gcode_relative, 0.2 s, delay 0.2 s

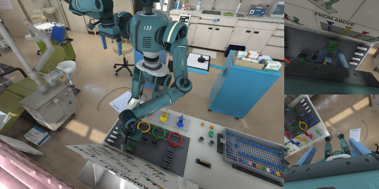R 352 -4 1228, 0 0 -100, 0 -100 0, 110. L 570 304 889, 0 0 -100, 27 -96 0, 33. Base. Camera 780 549 1533, -57 -46 -69, -63 78 0

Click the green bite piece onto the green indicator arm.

T2 G91 G1 X0.1 Y0.2 Z-1.0
